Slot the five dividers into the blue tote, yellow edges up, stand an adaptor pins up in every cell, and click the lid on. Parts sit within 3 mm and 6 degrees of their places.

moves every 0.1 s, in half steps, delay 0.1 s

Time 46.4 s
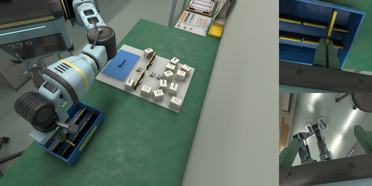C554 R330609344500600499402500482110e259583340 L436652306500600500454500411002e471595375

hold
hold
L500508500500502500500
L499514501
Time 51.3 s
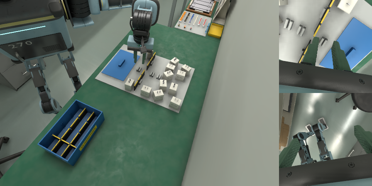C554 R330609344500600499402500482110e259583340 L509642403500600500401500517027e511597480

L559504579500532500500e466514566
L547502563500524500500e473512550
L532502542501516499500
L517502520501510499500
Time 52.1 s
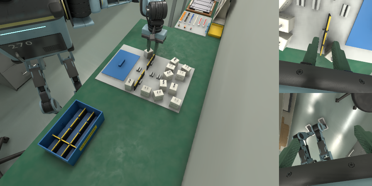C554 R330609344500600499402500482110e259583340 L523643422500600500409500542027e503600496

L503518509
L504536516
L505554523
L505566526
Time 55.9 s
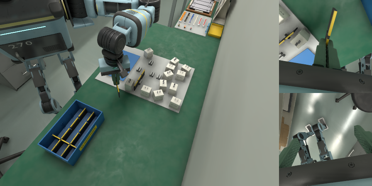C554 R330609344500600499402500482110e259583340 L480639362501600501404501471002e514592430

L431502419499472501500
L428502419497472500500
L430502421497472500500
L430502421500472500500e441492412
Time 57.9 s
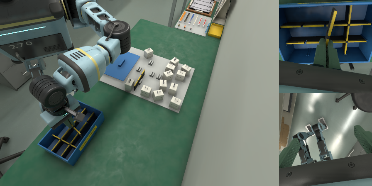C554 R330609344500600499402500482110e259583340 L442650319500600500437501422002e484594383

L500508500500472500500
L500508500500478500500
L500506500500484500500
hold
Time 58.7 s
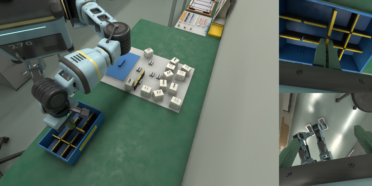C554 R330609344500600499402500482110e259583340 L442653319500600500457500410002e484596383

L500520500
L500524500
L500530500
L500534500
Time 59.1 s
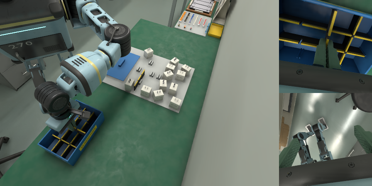C554 R330609344500600499402500482110e259583340 L442657319500600500457500410002e484598383

L500534500
L500530500
L500520500
L500510500
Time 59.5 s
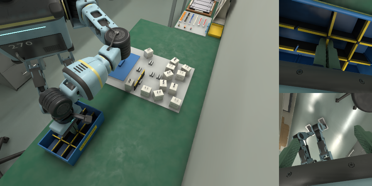C554 R330609344500600499402500482110e259583340 L442664319500600500457500409002e484602383

hold
hold
L500504500500500500512
hold
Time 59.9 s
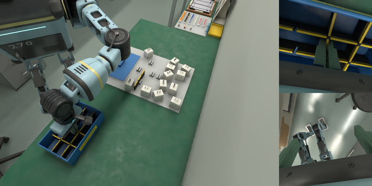C554 R330609344500600499402500482110e259583340 L442665319500600500457500409002e484602383

hold
hold
hold
hold
L500478500
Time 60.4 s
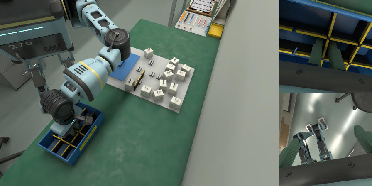C554 R330609344500600499402500482110e259583340 L442665319500600500457500409014e484603383

L500452500
L500424500
L503406503500502500513
L515406516500510500500
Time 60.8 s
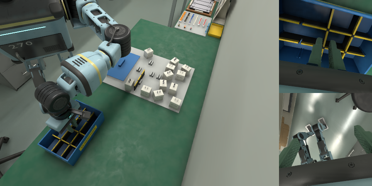C554 R330609344500600499402500482110e259583340 L442653319500600500457500410015e484598383

L528422532500520500500
L543452545500530500500
L551478553500536500500e548486548
L554496556501538499500e552492558
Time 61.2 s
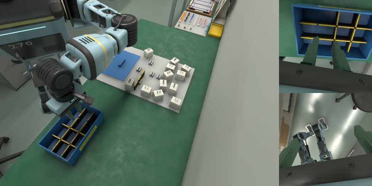C554 R330609344500600499402500482110e259583340 L449639326500600500442500418027e490590389

L554502556501536499500
L554506556501536499500
L554506556501538501500
L554506556501538501500
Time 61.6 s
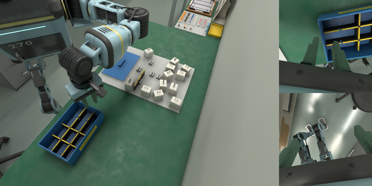C554 R330609344500600499402500482110e259583340 L461639338501600500422500438027e501590401

L554504556500538500500
L554504556501538499500
L554504556501536499500
L554504556500536500500
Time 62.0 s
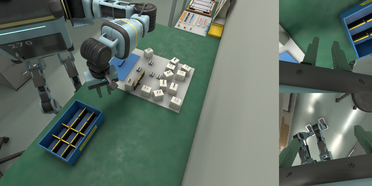C554 R330609344500600499402500482110e259583340 L473640351500600500407501463027e510592416

L554504556500538500500
L554506556501538499500
L555506555503538500500e515498571
L554504554501538501500e513500574
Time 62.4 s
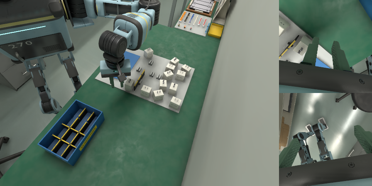C554 R330609344500600499402500482110e259583340 L484641363501600500400501490027e515594431

L553502555500538500500
L553504558501538499500
L554504556501536499500
L553506555500536500500
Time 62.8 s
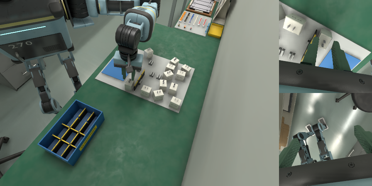C554 R330609344500600499402500482110e259583340 L496642375501600501402500519027e517595447

L548504551500534500500
L537502539500526500500
L525502526500518500500
L512502513
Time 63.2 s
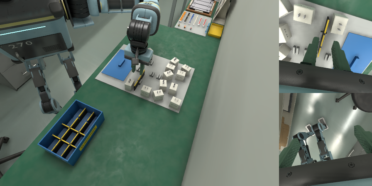C554 R330609344500600499402500482110e259583340 L505643385500600500408500540027e516597460

L504502504503502500500
hold
L500500500500500500500
hold
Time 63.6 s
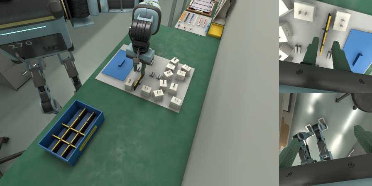C554 R330609344500600499402500482110e259583340 L506643386500600501409500542027e516597462

L501502501500500500487
L501518507
L504536516
L505554523
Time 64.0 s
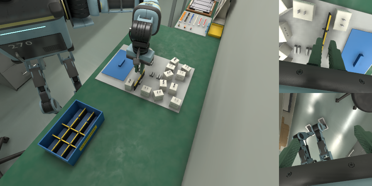C554 R330609344500600499402500482110e259583340 L507646387500600501409500542014e516597463

L505566526
L502562517
L500548506
L500538500
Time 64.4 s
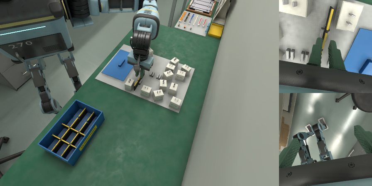C554 R330609344500600499402500482110e259583340 L507658392500600501409500542014e515600468

L501532499
L500520500
L500506500
hold
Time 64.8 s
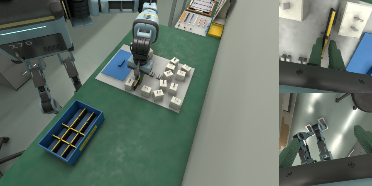C554 R330609344500600499402500482110e259583340 L507664392500600501409500542014e515601467

L500500500497500500486
hold
L500500500500500500500
hold
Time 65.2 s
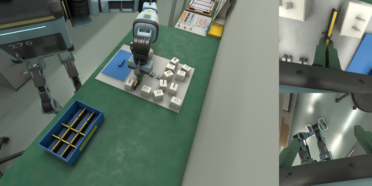C554 R330609344500600499402500482110e259583340 L508664391501600500409501542003e515601468

hold
hold
L496478501
L496454501
L494426503
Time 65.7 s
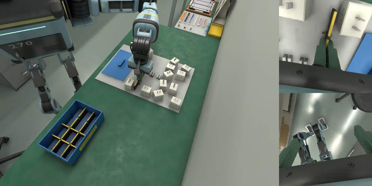C554 R330609344500600499402500482110e259583340 L508663391501600500409501542002e515601468

L496410498500498500500
L483410483500490500500e506480475
L467424465501480501500e511478451
L450452451503472500500e511484434
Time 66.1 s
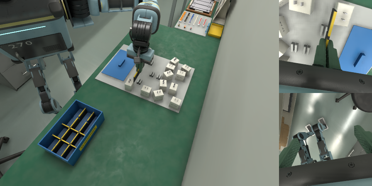C554 R330609344500600499402500482110e259583340 L506645390500600500408500539002e515597466

L442480442501466499500e509488422
L441494438500464500500e505488421
L441500438499464501500
L438502438499462501500
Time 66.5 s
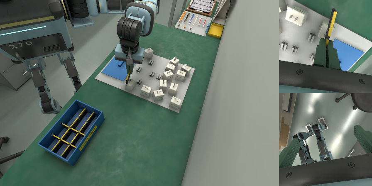C554 R330609344500600499402500482110e259583340 L494638378501600501401500516002e517594451

L438504438500462500500
L439502436499464499500
L439502436499464499500
L438502438499462501500e479488423
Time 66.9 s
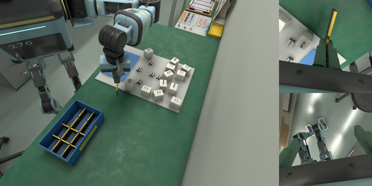C554 R330609344500600499402500482110e259583340 L481639364501600501401501488002e515593432

L438504438499462501500
L438502438500464500500
L438502438500464500500
L438502438499464501500
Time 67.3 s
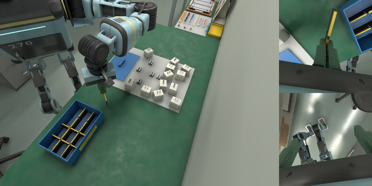C554 R330609344500600499402500482110e259583340 L467640351500600501408501461002e509591415

L441504438497464500500
L442502439499464499500
L445502445500468500500
L457502458500476500500
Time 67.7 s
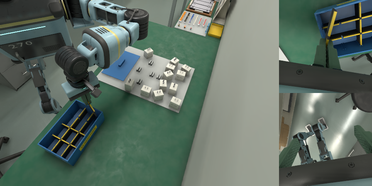C554 R330609344500600499402500482110e259583340 L454640337501600500422501437002e500591399

L471502472499482501500
L488500487
L496500496
L500500500500500500500
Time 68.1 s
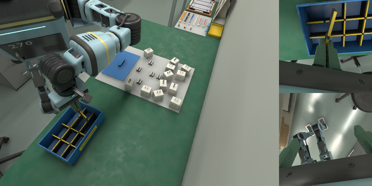C554 R330609344500600499402500482110e259583340 L447640331500600500431500427002e494591392

hold
L500502500
L501518501e501500501
L504536502
L504542502500496500500
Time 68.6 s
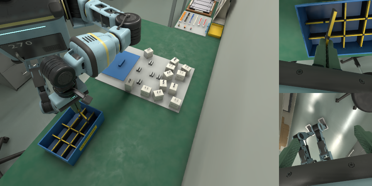C554 R330609344500600499402500482110e259583340 L447643331500600500431501427002e494591392

L501538501500490500500
L500526500500482500500
L499516499500474500500
L500512500499470499500
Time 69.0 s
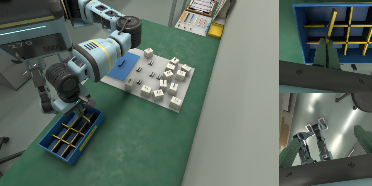C554 R330609344500600499402500482110e259583340 L448650331500600500439500421002e494595392

L500510500499470499500
L500506500500476500500
L500504500501486501500
L500502500500494500500
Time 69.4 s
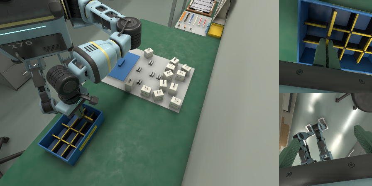C554 R330609344500600499402500482110e259583340 L448652331501600500456500410002e494596392

L500500500500498500500
hold
hold
L500508500
L501514499
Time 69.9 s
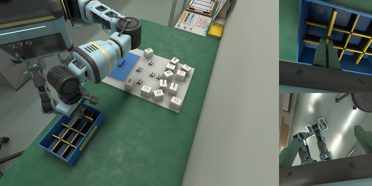C554 R330609344500600499402500482110e259583340 L448652331500600500457500410002e494596392

L501518499
L500520500
L500524500
L500528500
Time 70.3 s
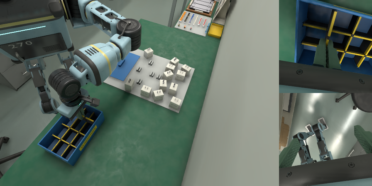C554 R330609344500600499402500482110e259583340 L448656331500600500457501410002e494598392

L500532500
L500534500
L500528500
L500520500
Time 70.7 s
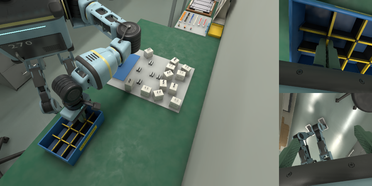C554 R330609344500600499402500482110e259583340 L448663331500600500457501410002e494601392

L500512500
hold
hold
L500504500500498500512
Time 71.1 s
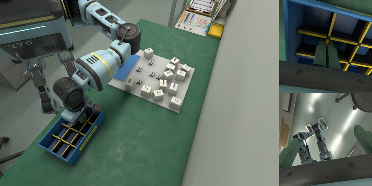C554 R330609344500600499402500482110e259583340 L448665331501600500457500410002e494602392

hold
L500504500500500500500
hold
hold
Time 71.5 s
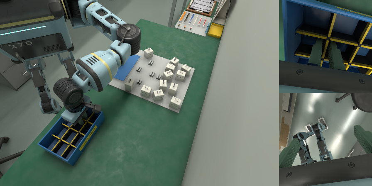C554 R330609344500600499402500482110e259583340 L448665331501600500457501410014e494603392

L500500500
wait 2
L500478500
L500452500
L500426500
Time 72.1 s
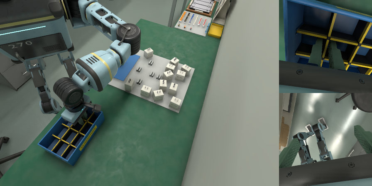C554 R330609344500600499402500482110e259583340 L448664331500600500457500410014e494602392

L503410503500500500513e501452501
L517410517500502500500e512450516
L533420535500506500500e529456539
L555448552500510500500
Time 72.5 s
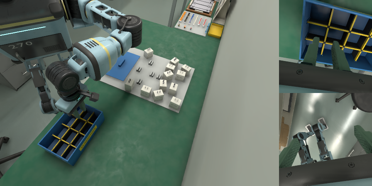C554 R330609344500600499402500482110e259583340 L449646332501600500457500410027e496593394

L572476567501510501500
L578496575503512500500
L576500574501512499500
L576502574500512500500
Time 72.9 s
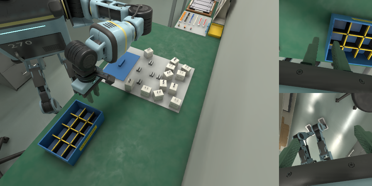C554 R330609344500600499402500482110e259583340 L463639345500600500450500413027e506590409

L578504575500512500500
L576504577501512499500
L572504578501512499500
L570504579501512501500
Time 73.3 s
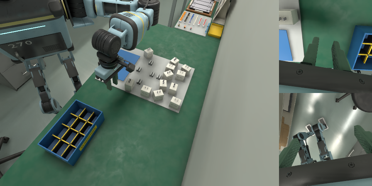C554 R330609344500600499402500482110e259583340 L480639362501600500442500418027e515593430

L568504582501512501500
L565504585501512499500
L563504586501512499500
L559504588500512500500
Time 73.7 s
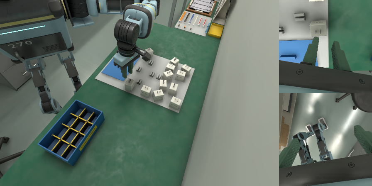C554 R330609344500600499402500482110e259583340 L495640380500600500435500424027e517595453

L556504590500510500500
L552504594501512499500
L549504594501512499500e467510595
L543504597500512500500e461516595
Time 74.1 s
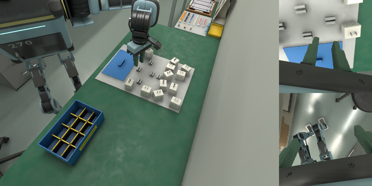C554 R330609344500600499402500482110e259583340 L507641400500600500429500430027e512597476

L539502598500512500500e454516591
L533502601501512501500e450514587
L529504602501510501500e443514582
L522506601501510499500e440516574
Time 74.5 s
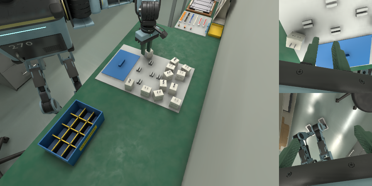C554 R330608344500600499402500482110e259583340 L516641421500600500422500437027e502600496

L515504594501510499500e438502568
L508502572500508500500e448492553
L506500550500506500500e465490530
L504500524
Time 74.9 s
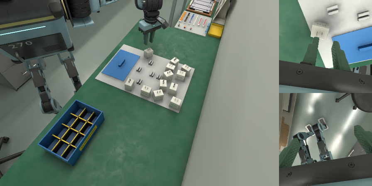C554 R330609344500600499402500482110e259583340 L519642441500600500418500442027e489601511

hold
hold
hold
L503518497
